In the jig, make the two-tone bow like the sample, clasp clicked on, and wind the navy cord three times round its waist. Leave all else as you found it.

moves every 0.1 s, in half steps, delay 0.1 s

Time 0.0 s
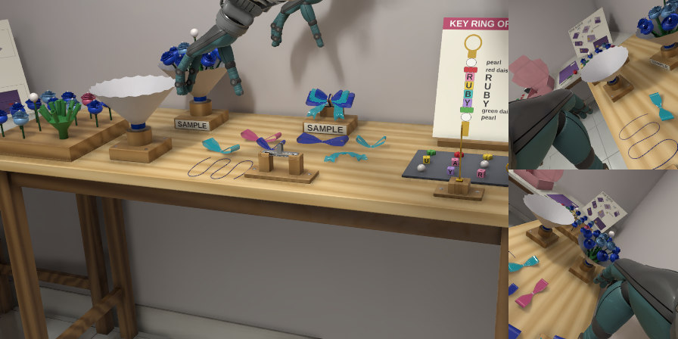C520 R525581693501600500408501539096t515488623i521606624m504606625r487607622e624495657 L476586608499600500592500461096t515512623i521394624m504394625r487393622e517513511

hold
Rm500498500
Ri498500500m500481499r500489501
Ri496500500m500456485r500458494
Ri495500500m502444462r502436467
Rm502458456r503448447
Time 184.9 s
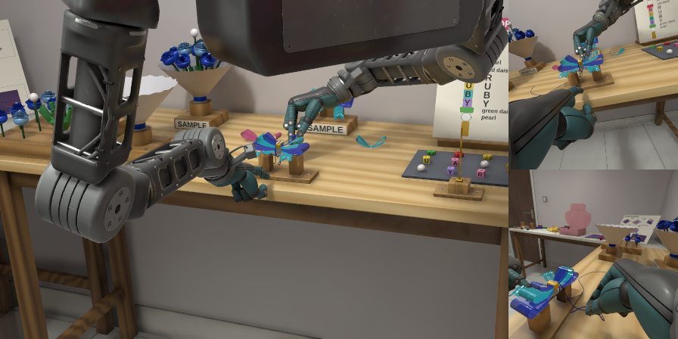C520 R518623628466583455408479532000t515544626i517553626m506544569r490541560e595564568 L497639572535594503486508401000t530418589i528354594m505459564r490462559e444584463

hold
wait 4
R498502498500502500500
R494516489500514500500
R492528478502526500500
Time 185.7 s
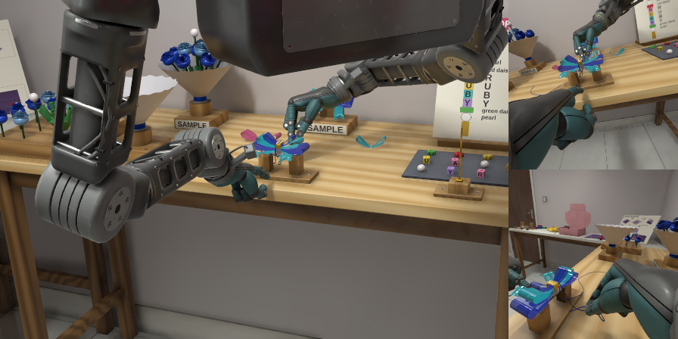C520 R518623628466583456408479532000t515544626i517553626m506544569r490541560e596564568 L497639572535594503486508401000t530418589i528354594m505459564r490462559e444584463

R490522467502520500500
R488508467
R485500473
R487502473
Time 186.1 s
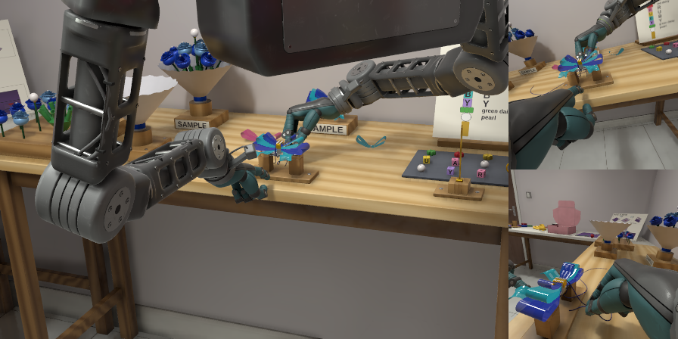C520 R515627622461583461412479543000t515544626i517553626m506544569r490541560e601568560 L497639572535594503486508401000t530418589i528354594m505459564r490462559e444584463

R489504471
R489506473
R490512480
R495516487
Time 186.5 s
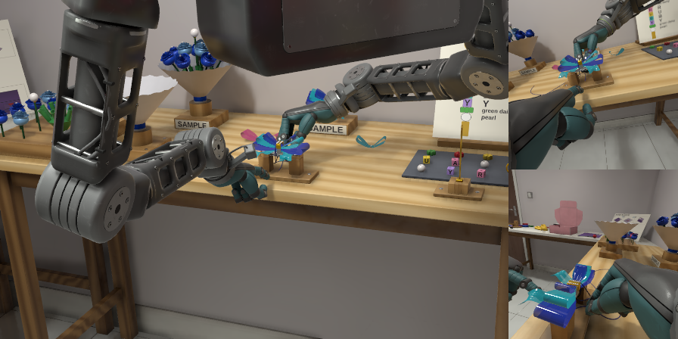C520 R513627617461583461412479543000t515544626i517553626m506544569r490541560e604570557 L497639572535594503486508401000t530418589i528354594m505459564r490462559e444584463

R497512493
hold
hold
hold
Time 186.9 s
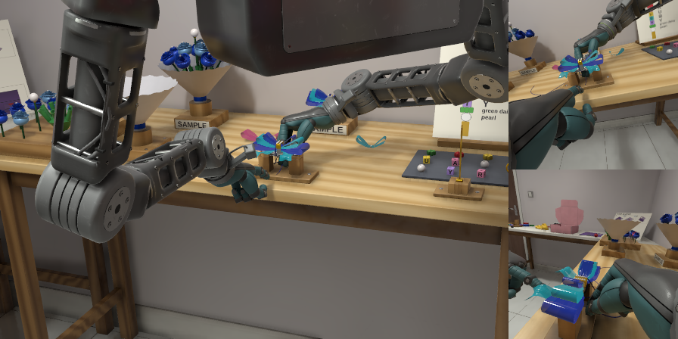C520 R512630615461583461412479543000t515544626i517553626m506544569r490541560e603571556 L497639572535594503486508401000t530418589i528354594m505459564r490462559e444584463

L511498516
L523496535
L526494544
L522496543
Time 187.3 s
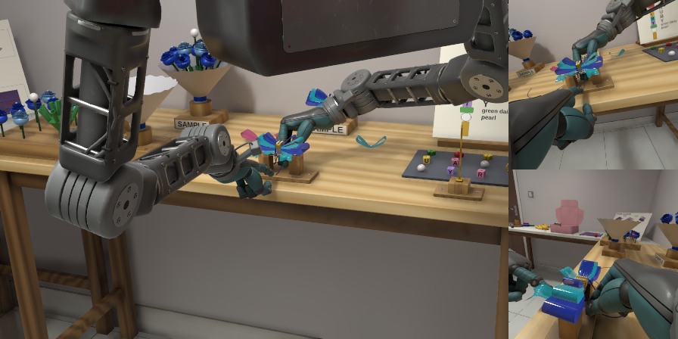C520 R512630615461583461412479543000t515544626i517553626m506544569r490541560e603571556 L500639577535594503486508401000t530418589i528354594m505459564r490462559e446584467

L519500538
L517502536
L510500522
L502500509
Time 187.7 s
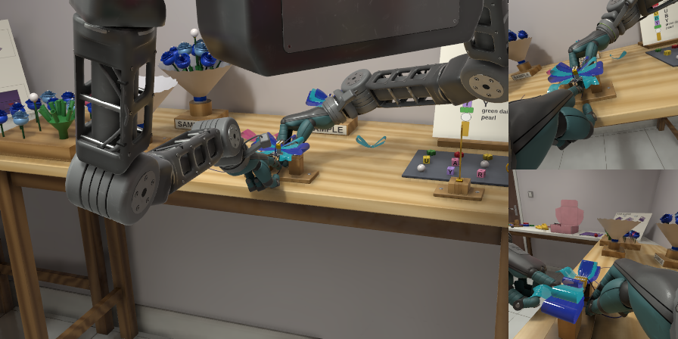C520 R512630615461583461412479543000t515544626i517553626m506544569r490541560e603571556 L504639585535594503486508401000t530418589i528354594m505459564r490462559e450584475

hold
hold
L502498500
L502500500
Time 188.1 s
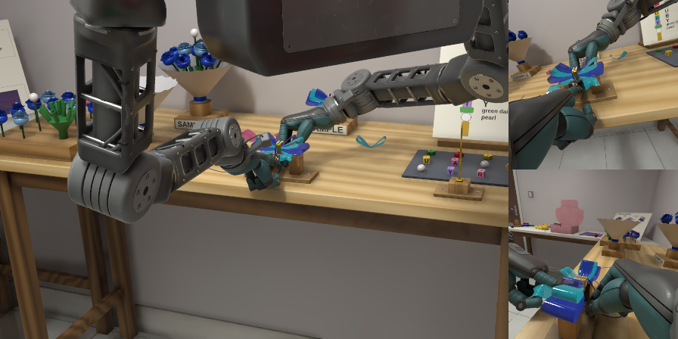C520 R512630615461583461412479543000t515544626i517553626m506544569r490541560e603571556 L504639585535594503486508401000t530418589i528354594m505459564r490462559e451584476

L500506500
L500514500
L500516502
L500514502
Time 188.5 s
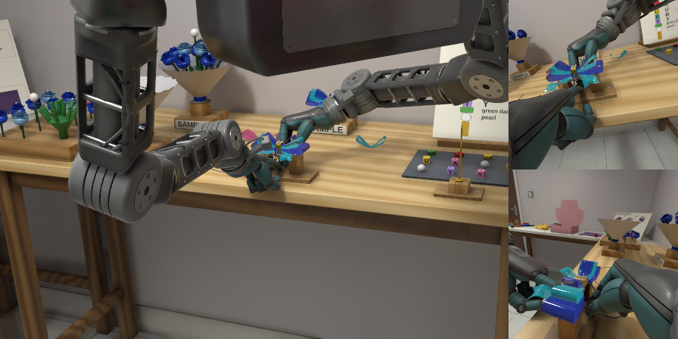C520 R512630615461583461412479543000t515544626i517553626m506544569r490541560e603571556 L504640585535594503486508401000t530418589i528354594m505459564r490462559e451584476

L500508502
hold
L500504500
hold
Li499501502
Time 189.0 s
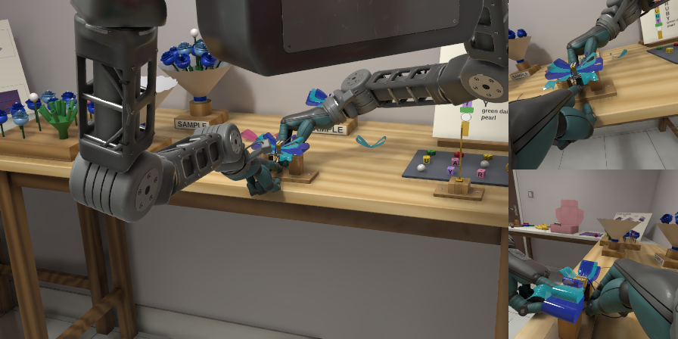C520 R512630615461583461412479543000t515544626i517553626m506544569r490541560e603571556 L504642586535594504486509401000t530418589i529353592m505459564r490462559e451584477

Rt500503499i500497499m500500501r500500502
Rt500495499i499503499m500500502r500499504
Rt500488500i499509500m500501503r500499505
Rt500489498i499508499m500500505
Rt500491498i499507499m500500502r500500502
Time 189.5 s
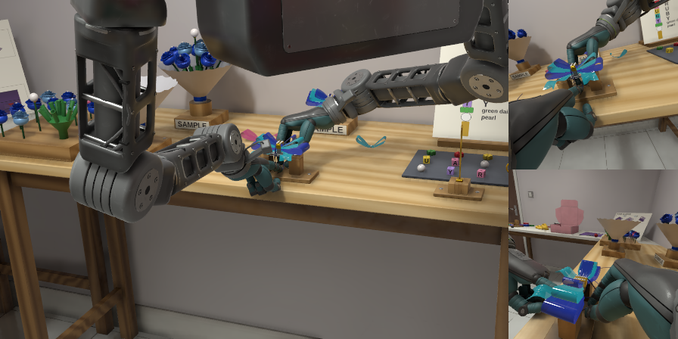C520 R512630615461583461412479543000t515537625i516558626m506544571r490540565e603571556 L504642586535594504486509401000t530418589i529353592m505459564r490462559e451584477

Rt500494499i500502500m500500502
Rt500498500m500500501
Rt500501501
Ri500499500
R502498502 L499504496
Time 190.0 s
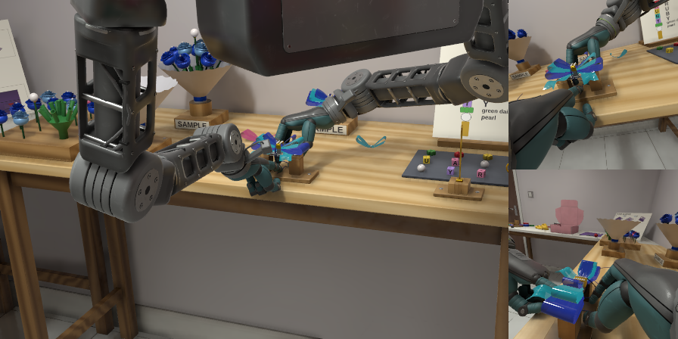C520 R512630615461583461412479543006t515532624i516561626m506544574r490540566e603571556 L504642586535594504486509401000t530418589i529353592m505459564r490462559e451584477

R503492507 L495504487
R507484514 L490504478
R514474523 L487504471
R521466529502500498500 L487506471
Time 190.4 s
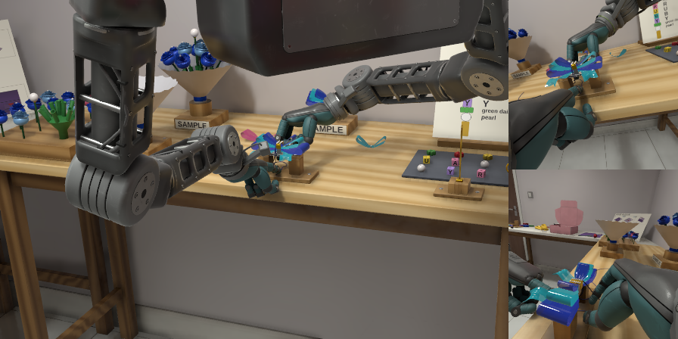C520 R513627617461583461412479543005t515533624i516561626m506544574r490540566e603570557 L503642583535594504486509401000t530418589i529352591m505459564r490462559e450584474

R521456529507498495500e525474519 L490508480
R518450522516496491500 L493512484
R512444513534492482500 L495514487i499502503
R506440499546488477500 L493514482
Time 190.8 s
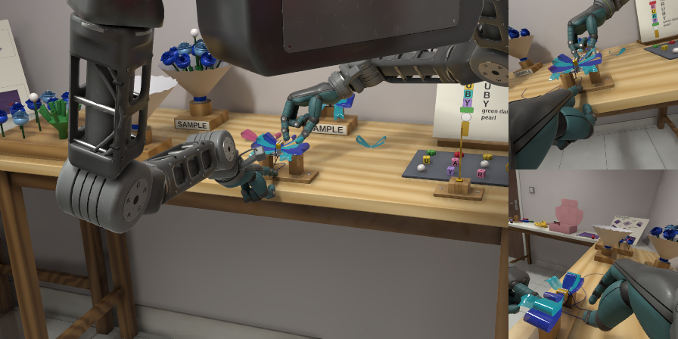C520 R517619622464587466411479541005t515533624i516561626m506544574r490540566e608565561 L501643579535594504486509401000t530418589i530351590m505459564r490462559e448584470

R504438491550486475500 L487512471
R500440482547488477500 L484508466
R490446459532492484500 L487496471
R482454435516494491500 L491490476
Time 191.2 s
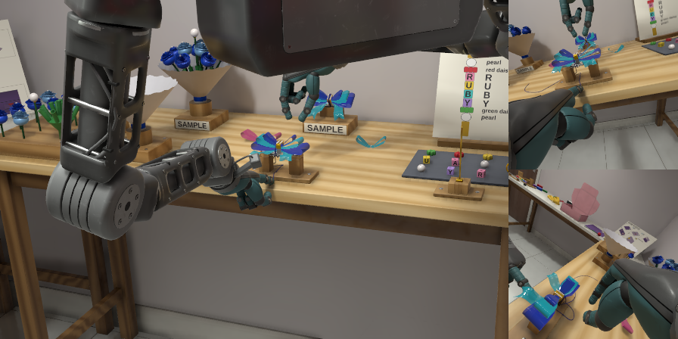C520 R519607622483598496405484526005t515533624i516561626m506544574r490540566e619557562 L499644574535594503486509401000t530418589i529352591m505459564r490462559e446585466

R478460418 L493480484
R478466418 L495474493
R486480450 L498480500
R495492485
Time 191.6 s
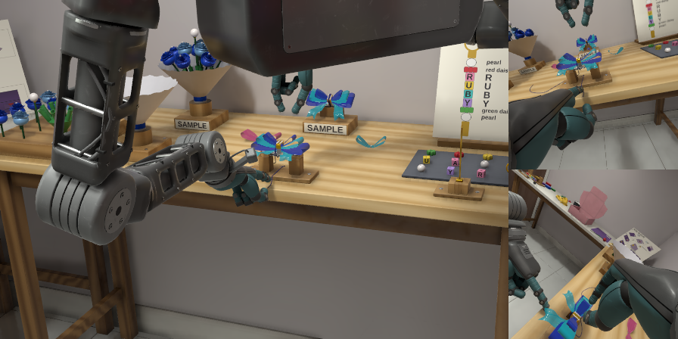C520 R514597605487599503404486523005t515533624i516561626m506544574r490540566e624554560 L498640571535594503486508401000t530418589i529353593m505459564r490462559e444584462

hold
hold
L512498521500490500500
L522496541500482500500
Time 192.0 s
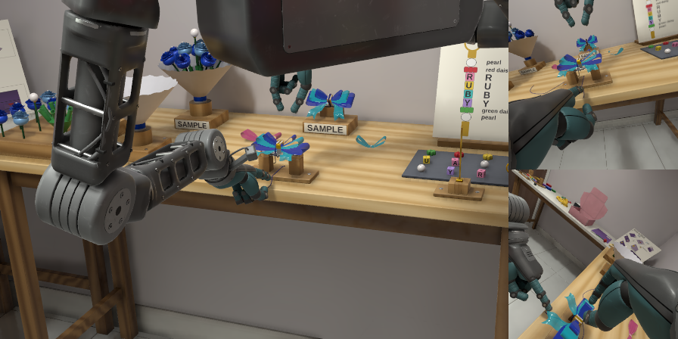C520 R514597605487599503404486523005t515533624i516561626m506544574r490540566e624553560 L498640571535594503487508401000t530418589i529354593m505459564r490462559e444584462

L531496549500484500500
L525498548500492500500
L519500547
L516500542
